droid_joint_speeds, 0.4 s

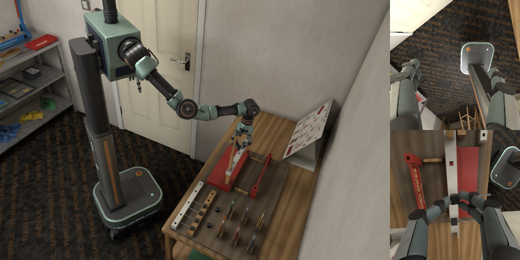R joints 26 43 59 32 -99 -142, 460 -597 225, -14 -4 -99, -51 86 3, 12, tips 0 -15 145, 12 15 146, -12 14 146. L joints -32 4 135 1 -103 89, 244 255 185, 0 4 -100, -5 -100 -4, 126, tips 0 75 145, 12 -74 147, -12 -74 147. Torso joints 916. Base. Camera -400 -1399 1329, 43 61 -66, 84 -54 5

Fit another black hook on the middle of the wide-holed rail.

[0.11, -0.07, -0.21, -0.10, 0.09, -0.05, 1.00, 0.000, -0.006, 0.002, 0.000, 0.003, 0.002, 0.000, 0.003, 0.003, 0.00, 0.00, 0.00, 0.00, 0.00, 0.00, 0.00, 0.000, 0.000, 0.000, 0.000, 0.000, 0.000, 0.000, 0.000, 0.000, 0.000, 0.000, 0.000, 0.000]
